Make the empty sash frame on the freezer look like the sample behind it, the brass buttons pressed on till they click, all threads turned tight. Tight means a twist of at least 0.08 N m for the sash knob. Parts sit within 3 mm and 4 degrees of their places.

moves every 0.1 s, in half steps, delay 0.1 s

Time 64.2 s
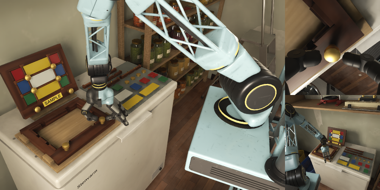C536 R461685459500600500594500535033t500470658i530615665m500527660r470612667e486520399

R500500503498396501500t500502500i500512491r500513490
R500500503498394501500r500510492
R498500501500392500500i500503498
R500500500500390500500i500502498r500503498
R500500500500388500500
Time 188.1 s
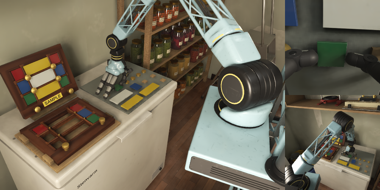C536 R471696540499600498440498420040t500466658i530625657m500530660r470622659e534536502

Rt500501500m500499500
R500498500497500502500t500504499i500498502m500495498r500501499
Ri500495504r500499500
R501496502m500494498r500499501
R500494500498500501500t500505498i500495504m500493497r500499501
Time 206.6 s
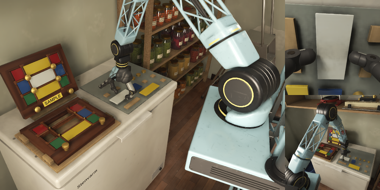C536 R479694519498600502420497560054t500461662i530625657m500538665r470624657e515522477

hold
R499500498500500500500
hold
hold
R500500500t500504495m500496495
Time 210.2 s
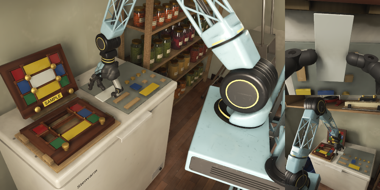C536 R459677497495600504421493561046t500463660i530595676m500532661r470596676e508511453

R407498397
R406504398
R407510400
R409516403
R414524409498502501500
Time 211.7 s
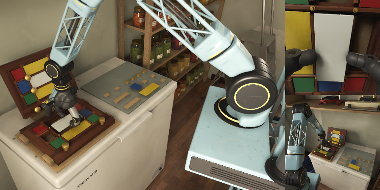C536 R422686458495600503421494562046t500464660i530598675m500533661r470600675e487522429

Ri500508496m500488496r500507496
Ri500507496r500507495
Ri500507495r500507495
Ri500507495m500487495r500507495
Ri500507495r500507495
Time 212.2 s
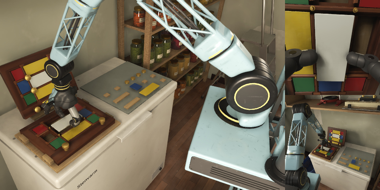C536 R422686458495600503421494562046t500464659i530609668m500533662r470610668e487522429

hold
hold
R500506500502500499500
R500512500
R500514500
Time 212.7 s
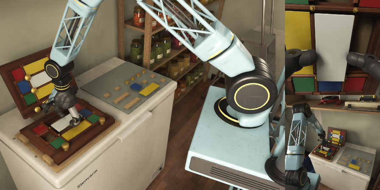C536 R422687458496600504421494562046t500464659i530615664m500533662r470616664e486523428

R500512500
R500508500
R500506500
R500504500
hold
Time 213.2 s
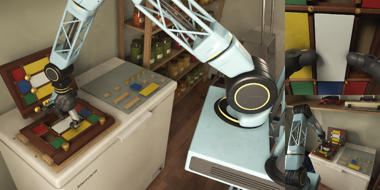C536 R422689458496600504421494562046t500464659i530615664m500533662r470616664e485525429

hold
Rt500505498i500504497m500490497r500505496
Rt500502499i500501499m500497499r500502499
R500498500t500500501i500499501m500500501r500499501
R501494502
R509478508500498500500
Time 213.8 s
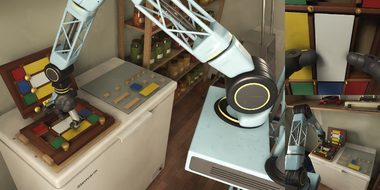C536 R422689458496600504421494562046t500464660i530616664m500533662r470617663e485525429

R517462520500496500500t500499500i500504497m500501499r500503497
R539454546500486500500i500507495m500502500r500506495
R563458570499476498500t500498500i500507494m500502500r500507494
R576470588499462498500i500505496r500505496
R577478590497452500500t500499500i500504497m500501500r500503497
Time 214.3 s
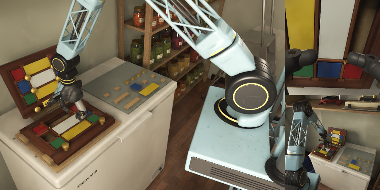C536 R432681468496600503414495552049t500463660i530621659m500535662r470622659e496516439

R578486587499448498500
R579488588499448498500r500501499
R576492588499448498500
R577494590499448498500
R577496590499448498500
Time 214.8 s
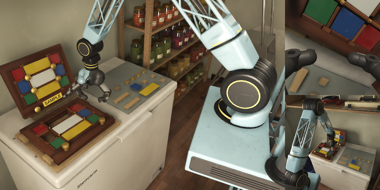C536 R453677492496600500400496503050t500462660i530625657m500535662r470624657e512512461

R579498588500446500500
R580502590500446500500
R580504593500444497500
R582506596500444497500
R583508597500442500500
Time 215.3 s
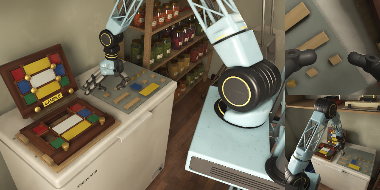C536 R471678513497600499408497461050t500462660i530625657m500535662r470624657e531514481

R590512600500440500500
R590518600500442500500
R584526595502452499500
R571534582502468499500
R548538557502484499500
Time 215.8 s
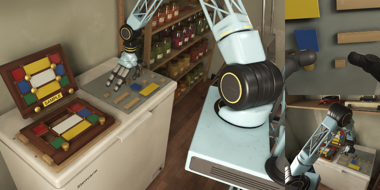C536 R494683539499600498438497422050t500462660i530625657m500535662r470624657e550522498

R528534531
R511520512
hold
hold
hold
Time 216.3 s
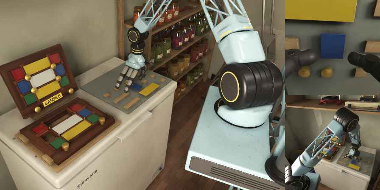C536 R498688544499600498439498420050t500462660i530625657m500535662r470624657e552525502

hold
R499510498
R496522498
R496532498498500501500
R497534500
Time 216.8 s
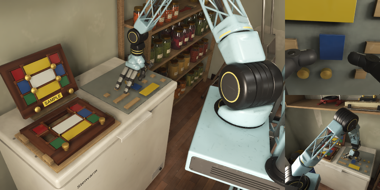C536 R497690543499600498439498420050t500462660i530625657m500535662r470624657e550528503

R503528500
R500520500
R500510500
hold
hold
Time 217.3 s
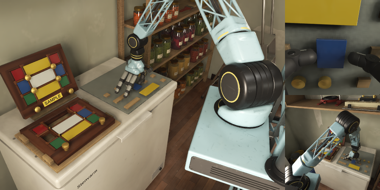C536 R498696543499600498439497420050t500462660i530625657m500535662r470624657e549531505

hold
Rt500503498m500497498
R500498500t500505498m500496498
R500498500500500503500m500496498
Rm500496499
R500498500498500501500m500495500
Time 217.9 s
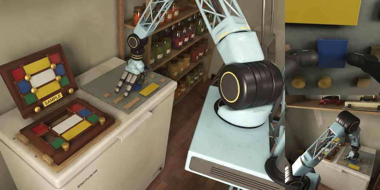C536 R498696543497600497439496420041t500467658i530625657m500531660r470624657e550531505

R500498500498500501500t500503500m500495500
R500498500498500501500t500501500m500499500
R501496502497500502500t500505498i500498502m500495497r500498502
R500496500t500508497i500495505m500488495r500494505
R500494500t500511496i500492506m500484493r500493506
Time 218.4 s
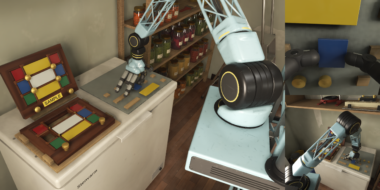C536 R497695543496600496440494421039t500467658i530623659m500530660r470622659e553531506

R502492499498500501500i500492507r500492506
R500486500t500512496i500492506m500483493r500492506
R501482502i500492506r500492506
R499478498t500511495i500492505r500492505
R499484498i500492505r500492505
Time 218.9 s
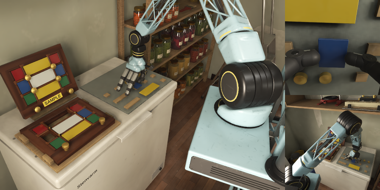C536 R498692543496600495440493421039t500468659i530610668m500530661r470610668e554529505

Ri500492505r500492505
Ri500492505r500492505
Rr500492504
Rr500493503
R496490495
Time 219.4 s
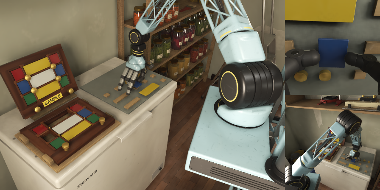C536 R498691543496600495440493421039t500468659i530600675m500530661r470597675e555529505

R492474489r500497502
R474460469
R452454443
R430460417499500498500
R419468406
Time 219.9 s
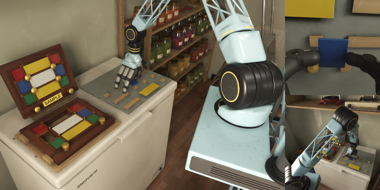C536 R487681530496600495440493421039t500468659i530600675m500530661r470595677e550521498

R413478398
R411484399
R410488397502500499500
R410490397
R411492395
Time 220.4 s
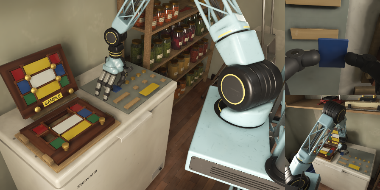C536 R467678508497600496439495421039t500468659i530600675m500530661r470595677e532516484

R411496395
R412496396500500500500
R412498396
R412500396502500499500
R410502397
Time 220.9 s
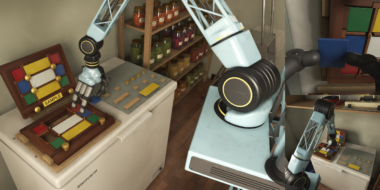C536 R444677481497600496439495421039t500468659i530600675m500530661r470595677e515516470

R410504397
R412506396500500500500
R412508396
R410512397503500500500
R415518401
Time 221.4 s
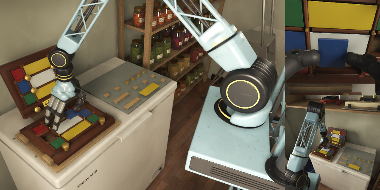C536 R422679455498600497439497421039t500468659i530600675m500530661r470595677e498522455

R420520407
R435526424
R455530446
R476526471
R493514490
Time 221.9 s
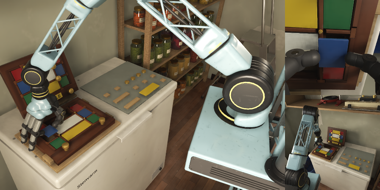C536 R407686438498600498439497421039t500468659i530600675m500530661r470595677e486531444

hold
R501498502
hold
R498500501
R500506503
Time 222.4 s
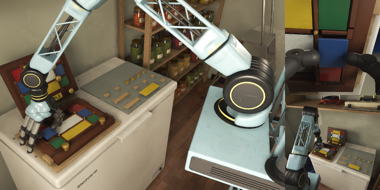C536 R407686438498600498439497421039t500468659i530600675m500530661r470595677e485531444

R500510503499500498500
R500514503
R498512501
R500510500
R502506499
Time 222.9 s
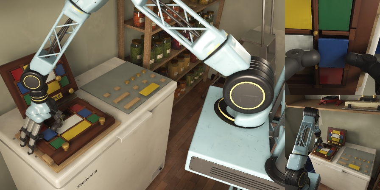C536 R407689438499600497439497421039t500468659i530600675m500530661r470595677e484533445

R503506500
hold
R500502500
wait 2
R500498500t500509496m500487495
Rt500503499m500495499
R500496500t500499500m500501500
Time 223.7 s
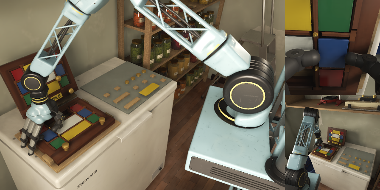C536 R407690438498600497439497421039t500468659i530600675m500530661r470595677e484534445

R501492502
R508480507t500498500
R518466517500502500500t500497500i500507496m500503500r500508496
R542460539500508500500t500496500i500514491m500504500r500517491
R566462561500514500500t500497499i500514491r500521487
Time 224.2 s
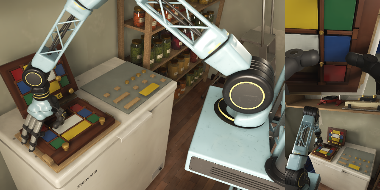C536 R410684442498600498437497422044t500465659i530606671m500533661r470603673e488528447

R587470579500526500500i500513491m500501499r500518487
R595476586500536500500i500512490
R599482588500542497500i500509492r500508493
R599486588500546497500i500505496r500508493
R600490590499546498500i500503497
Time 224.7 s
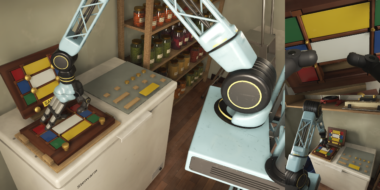C536 R434678463498600499417497445047t500464658i530619662m500534660r470617664e503516453

R600494590500546500500r500507494
R600494590500546497500i500505496r500507494
R597496589500548497500i500503497r500503497
R596498588502548499500r500504496
R600500590500546500500i500505496
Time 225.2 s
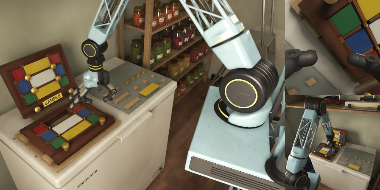C536 R459677486497600500401497483047t500464658i530618663m500534660r470622659e515509461

R599500588500546500500i500503497
R599502591499546498500
R599504588500546497500i500505496
R599506588502546499500i500507493
R599506588502546499500
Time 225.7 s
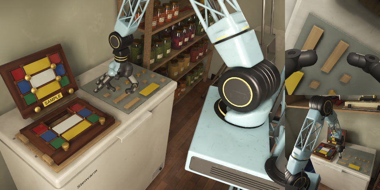C536 R484678508497600500403497524047t500464658i530620662m500534660r470625657e527508470

R600508590500546500500i500505496
R597512589500544500500i500503497
R596518588502542499500
R590522583500532497500i500505496
R581528574502522499500i500505496
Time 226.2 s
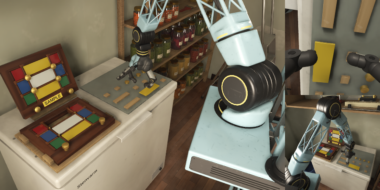C536 R508682530498600501418498557047t500464658i530619662m500534660r470625657e538511482

R561532554500510500500
R537532532i500503497
R514520512
R504508502
hold
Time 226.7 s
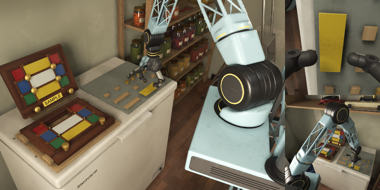C536 R517688538498600501420498561047t500464658i530624657m500534660r470625657e542516490

hold
R498500501
R501506502
R501514502
R503526500
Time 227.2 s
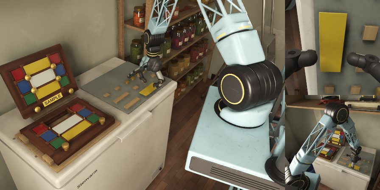C536 R517689538498600501420498561047t500464658i530624657m500534660r470625657e542517490

R501532502
R501532502503500500500
R500524500
R500516497
hold
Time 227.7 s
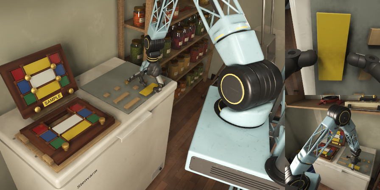C536 R517695539498600502420497561047t500464658i530624657m500534660r470625657e540521494

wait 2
Rt500501500m500498500
Rt500504500m500495500
hold
R500498500501500502500m500495500
Rt500505500m500495500
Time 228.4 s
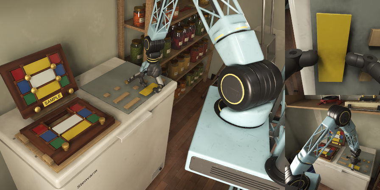C536 R517696539498600502420497560040t500466658i530624657m500530660r470625657e541521494

R502498499502500503500t500503499m500497499r500499501
R500498500t500504498i500495504m500494497r500495504
R500496500t500505498i500493506m500492496r500493506
R500494500501500502500t500506498i500492506m500491496r500493506
R502494499i500492506m500490496r500493505
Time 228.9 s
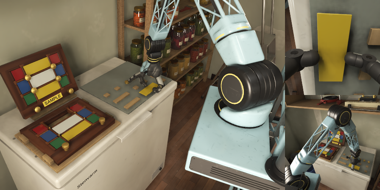C536 R517695539496600504421494560039t500467658i530618662m500530660r470619662e542520494

R502492499t500507498i500492506r500492506
R500488500501500502500t500507497i500493505m500489495r500492505
R499482498t500508497i500492505m500488495r500493505
R502478499i500493504m500487495r500493505
R500482500t500509496i500494504m500486494r500493504
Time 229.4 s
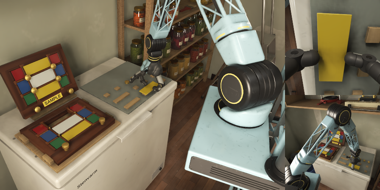C536 R518691538495600505421493560039t500467659i530607670m500530660r470608670e544518492

Ri500495503
Rt500510496i500495503m500485494r500496502
Ri500496502m500484493r500496502
Rt500511495i500496502r500495503
R496490498i500496502m500483492r500495503
